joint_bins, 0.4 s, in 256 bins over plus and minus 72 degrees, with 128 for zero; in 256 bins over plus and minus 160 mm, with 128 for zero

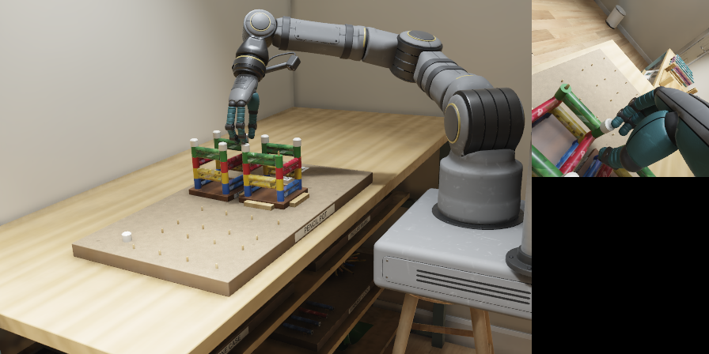R joints 54 74 99 85 -42 83 -59, 480 62 951, -3 0 -100, -7 100 0, 26, tips 12 20 105, 18 59 105, 3 59 105. Torso joints 476. Base. Camera -145 999 1230, 50 -81 -31, -86 -52 -5

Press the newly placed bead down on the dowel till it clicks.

128 131 127 130 125 126 128 84 128 128 128 128 128 129 128 128 128 129 128 128 128
